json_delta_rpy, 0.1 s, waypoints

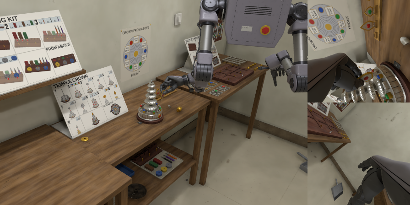R 308 -284 188, 12 -38 -92, 92 -30 25, 96, tips 15 -12 123, 26 105 124, 5 106 125, -16 106 122, -40 102 103. L 31 431 140, -75 52 -41, -55 -83 -7, 0, tips 15 -39 124, 21 -54 125, 5 -54 125, -12 -41 57, -28 -39 52. Base. Camera -1585 289 888, 89 11 -45, 15 -99 5

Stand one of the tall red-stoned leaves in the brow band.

{"right": {"position": {"x": 0.1, "y": 0.4, "z": 0.2}, "rotation": {"roll": 0.9, "pitch": 0.0, "yaw": 0.0}, "thumb": {"thumb_x": 0.0, "thumb_y": 0.1, "thumb_z": 0.0}}, "left": {"position": {"x": -99.1, "y": 2.7, "z": 1.2}, "rotation": {"roll": 1.5, "pitch": -0.9, "yaw": 0.0}, "thumb": {"thumb_x": 0.9, "thumb_y": -9.2, "thumb_z": -3.2}, "index": {"index_x": 0.0, "index_y": 5.7, "index_z": -2.0}, "middle": {"middle_x": 0.0, "middle_y": 5.3, "middle_z": -2.9}, "ring": {"ring_x": 0.1, "ring_y": -0.6, "ring_z": -1.1}, "little": {"little_x": 0.1, "little_y": -0.6, "little_z": -0.9}}, "base": {"forward": -0.3, "left": 0.1, "turn_left": 0.0}}
